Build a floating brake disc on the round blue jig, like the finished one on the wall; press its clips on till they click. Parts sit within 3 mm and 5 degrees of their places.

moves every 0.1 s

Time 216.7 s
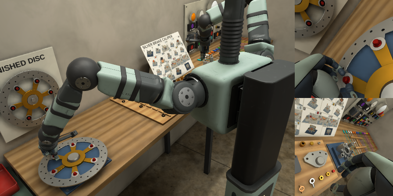C529 R565605556500600500531500595023t513521604i520558605m505557605r491534555e606523505 L385652421500600500572500431012t514479591i515445592m505463555r492465549e446551390

Lt500502500
Lt500504500i500496501
L501499500t499505500i499492501m500500502r500501502
Lt499504500i498491500m500500505r500501504
Lt499501500m500500505r500501505
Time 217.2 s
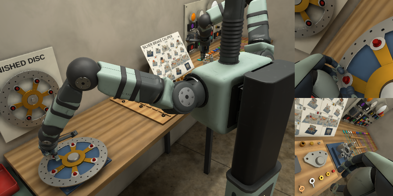C529 R565605556500600500531500595023t513521604i520558605m505557605r491534555e606523505 L385652421500600500572500431019t514484591i514440592m505463557r492466551e446551390

L501498500t500499500i499495500m500500505r500500504
L501491502r500500503
L503483506500501500500i500500501m500500502
L509484520500502500500i500503500
L514490535500503500500
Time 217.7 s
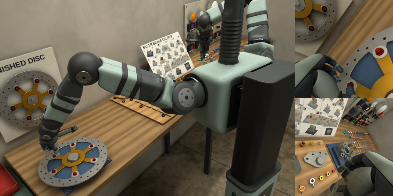C529 R565605556500600500531500595023t513521604i520558605m505557605r491534555e606523505 L386647425500600500571500430020t514483591i513436592m505463562r492466555e448547393

L516495544499504500500i500503500
L517498547499505500500
L517500548500505500500i500501500
L518500548501505500500
L518499547500505500500
